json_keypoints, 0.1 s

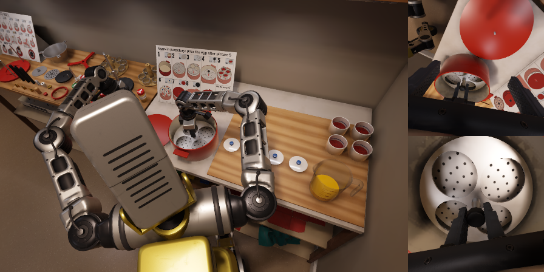R 508 -60 83, 0 0 -100, -99 14 0, 25. L 566 175 231, -6 -31 -95, 98 -18 0, 110. Base. Camera -163 -129 964, 59 2 -81, -12 -99 -12
{"right": {"points": [507.7, -59.1, 203.0, 530.3, -62.6, 83.1, 485.5, -56.4, 83.0]}, "left": {"points": [572.5, 212.0, 345.0, 629.7, 163.3, 231.0, 501.8, 186.2, 231.2]}, "base": [0.0, 0.0, 0.000]}

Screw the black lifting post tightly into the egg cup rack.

{"right": {"points": [507.7, -59.1, 197.1, 517.9, -61.0, 77.2, 497.8, -58.0, 77.1]}, "left": {"points": [573.4, 212.0, 344.5, 630.5, 163.2, 230.5, 502.5, 186.2, 230.7]}}
